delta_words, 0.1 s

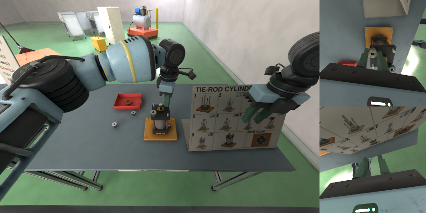R 311 284 225, -1 100 0, 100 1 -9, 30. L 35 328 359, 0 100 0, -24 0 -97, 24. Base. Head 0 45. Camera 504, 0 71 71, 100 0 0

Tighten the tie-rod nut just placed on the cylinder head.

R right 0 tipaway 0 L right 0 cw 16 close 24 B500500500
